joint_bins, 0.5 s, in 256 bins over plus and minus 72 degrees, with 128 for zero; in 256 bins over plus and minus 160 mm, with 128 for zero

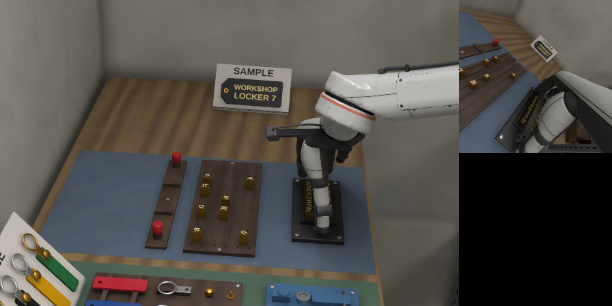R joints 3 -8 119 -60 66 59, 522 -146 41, -3 -5 -100, 48 -88 3, 136, tips 22 -21 172, 30 147 177, 6 155 176, -17 147 172, -39 143 148. Torso joints 285. Base. Camera 212 959 799, 34 -79 -51, -91 -41 3

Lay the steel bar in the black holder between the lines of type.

128 129 129 128 126 130 255 128 128 128 128 128 128 128 128 128 128 128 128 128 128 128 128 128 128 128
